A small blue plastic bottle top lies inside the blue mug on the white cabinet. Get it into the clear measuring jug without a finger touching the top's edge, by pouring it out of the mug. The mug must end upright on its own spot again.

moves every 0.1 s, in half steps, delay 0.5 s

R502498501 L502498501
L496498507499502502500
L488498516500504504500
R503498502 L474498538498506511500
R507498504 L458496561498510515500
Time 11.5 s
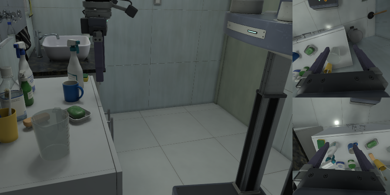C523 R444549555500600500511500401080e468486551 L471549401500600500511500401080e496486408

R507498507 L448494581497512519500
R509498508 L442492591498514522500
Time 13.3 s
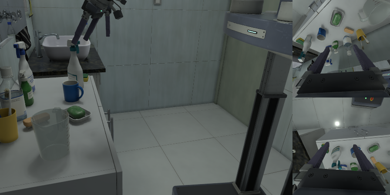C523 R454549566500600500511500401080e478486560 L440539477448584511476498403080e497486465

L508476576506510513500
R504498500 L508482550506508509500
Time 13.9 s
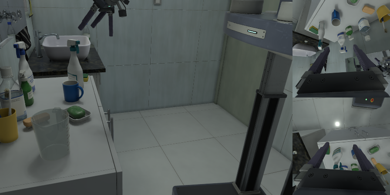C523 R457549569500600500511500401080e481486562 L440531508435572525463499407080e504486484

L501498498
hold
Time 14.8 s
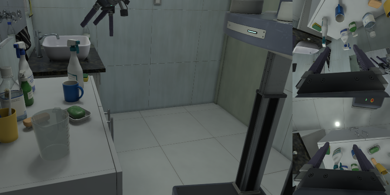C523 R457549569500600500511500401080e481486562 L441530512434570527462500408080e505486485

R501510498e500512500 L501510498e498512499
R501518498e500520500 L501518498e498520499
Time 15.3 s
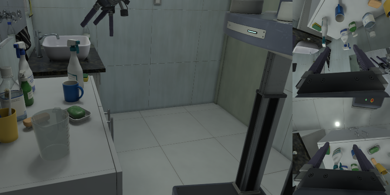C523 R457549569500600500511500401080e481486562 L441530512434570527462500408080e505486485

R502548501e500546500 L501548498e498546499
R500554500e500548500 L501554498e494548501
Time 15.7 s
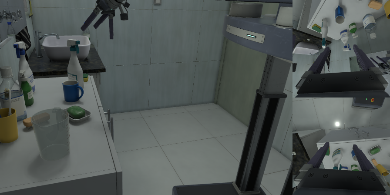C523 R457554569500600500511500401080e481491562 L441535511434570527462500408080e505491485

R501558498e500546500 L501554498e497546501
R501558498e500546500 L501550498e500546500
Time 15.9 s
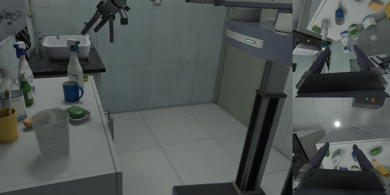C523 R457559569500600500511500401080e481496562 L441541511434570527462500408080e505496485

R501560498e500546500 L501552498e498546499
R501558498e500546500 L501552498e498546499
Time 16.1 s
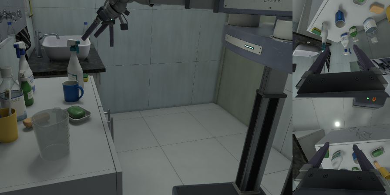C523 R457564569500600500511500401080e481501562 L441546511435571527462500408080e505501485

R501558498e500546500 L501552498e498546499
R501558498e500546500 L501552498e500546500
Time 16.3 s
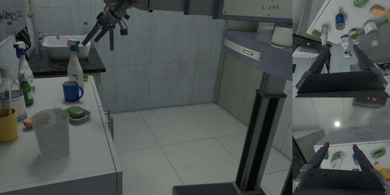C523 R457569569500600500511500401080e481506562 L441551511435572527462500408080e504506485

R501558498e500546500 L501552498e500546500
R501560498e500546500 L501552498e500546500
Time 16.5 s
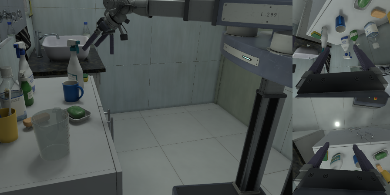C523 R457574569500600500511500401080e481511562 L441556511435571527462500408080e505511485

R501556498e500546500 L503548499e501546498
R501558498e500548500 L503550499e500548500
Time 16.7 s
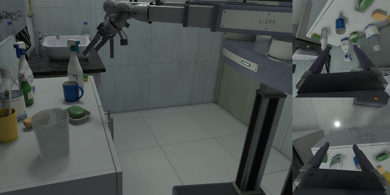C523 R457579569500600500511500401080e481516562 L441561511435572527462500408080e504516485

R501556498e500546500 L501550498e500546500
R501558498e500546500 L501552498e497546501
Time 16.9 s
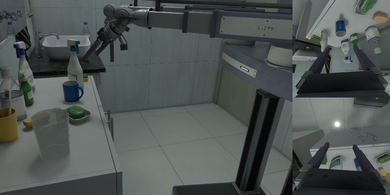C523 R457584569500600500511500401080e481521562 L441566511435572527462500408080e504521485

R500558500e500546500 L501552498e498546499
R500556500e500546500 L501550498e498546499
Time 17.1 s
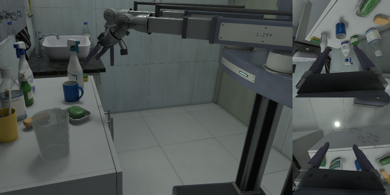C523 R457589569500600500511500401080e481526562 L441571511435571527462500408080e505526485

R501560498e500546500 L500552500e497546501
R501558498e500546500 L501552498e498546499
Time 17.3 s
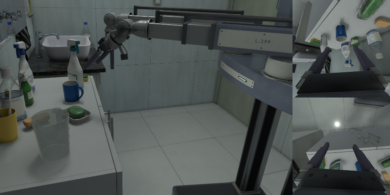C523 R457594569500600500511500401080e481531562 L441576511435571527462500408080e505531485

R501558498e500546500 L501552498e498546499
R501558498e500546500 L501552498e498546499
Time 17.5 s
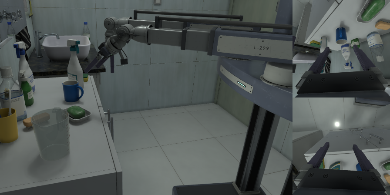C523 R457599569500600500511500401080e481536562 L441581511435571527462500408080e505536485

R501558498e500546500 L500550500e498546499
R501558498e500548500 L501552498e500548500
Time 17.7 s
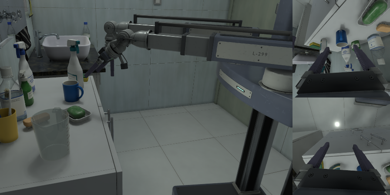C523 R457604569500600500511500401080e481541562 L441586511435571527462500408080e505541485

R500556500e500546500 L501550498e500546500
R500556500e500546500 L501550498e500546500
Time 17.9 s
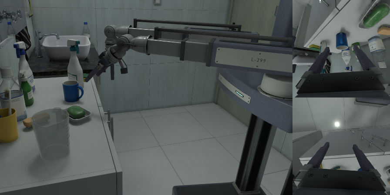C523 R457609569500600500511500401080e481546562 L441591511435571527462500408080e505546485

R503556499e502546501 L501548498e500546500
R503552499e502546501 L501546498e503546499
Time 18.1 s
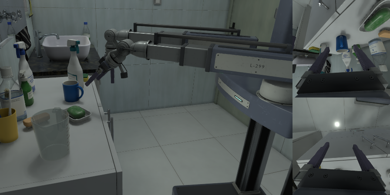C523 R457614569500600500511500401080e481551562 L441596511435571527462500408080e504551485

R501544498e500546500 L501538498e505546496
R500534500e500536500 L501530498e504536498
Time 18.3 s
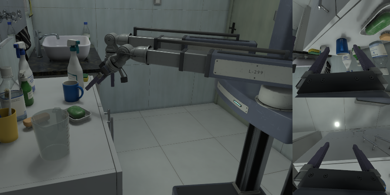C523 R457619569500600500511500401080e481556562 L441601511435571527462500408080e505556485

R501520498e500522500 L501518498e501522498
R501510498e500512500 L502510501e500512500
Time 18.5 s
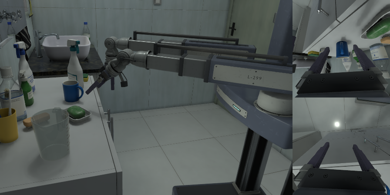C523 R457624569500600500511500401080e481561562 L441606511435571527462500408080e505561485

hold
hold
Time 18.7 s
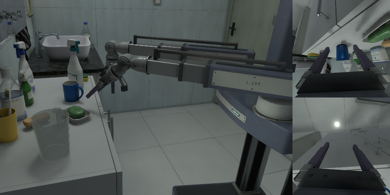C523 R457629569500600500511500401080e481566562 L441611511434570527462500408080e505566485

L501496498
hold
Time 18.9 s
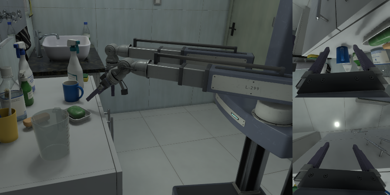C523 R457632569500600500511500401080e481569562 L441613511434570527462500408080e505569485

hold
L488498504500500500460
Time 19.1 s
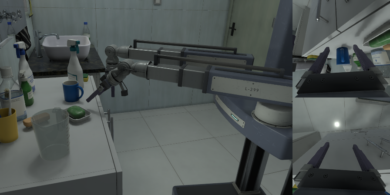C523 R457632569500600500511500401080e481570562 L441614512434570527462500408080e505570485

L473500509499500497460
L452502519499500497460
L440502523499500497500
L442502524499500497460
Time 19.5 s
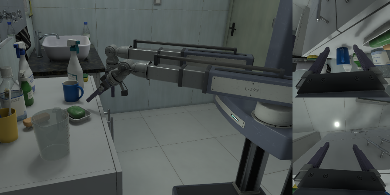C523 R457632569500600500511500401080e481570562 L441614511434570527462500408080e505570485

L452502519499500497463
L469500511
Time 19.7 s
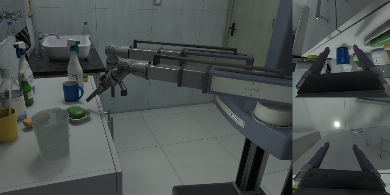C523 R457632569500600500511500401080e481570562 L438614512434570527462500408079e503570486

L481498507
hold
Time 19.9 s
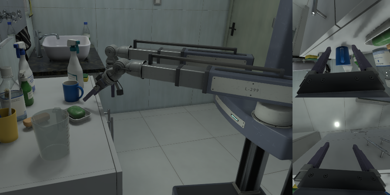C523 R457632569500600500511500401080e481570562 L432614515435571527462500408061e496570489

hold
L501498498500500500476
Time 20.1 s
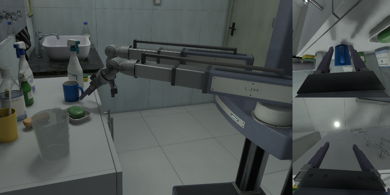C523 R457632569500600500511500401080e481570562 L427615517436572527462500408043e490570491

hold
hold
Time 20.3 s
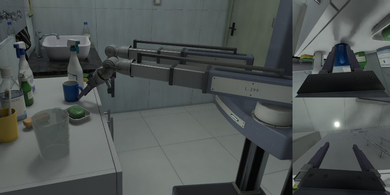C523 R457632569500600500511500401080e481570562 L425615518436572527462500408025e488570492

hold
hold
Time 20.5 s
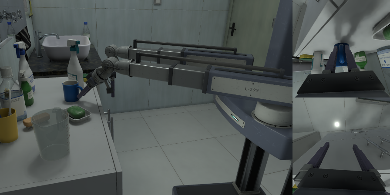C523 R457632569500600500511500401080e481570562 L424615518436572527462500408024e488570492

hold
L501490498501502506500
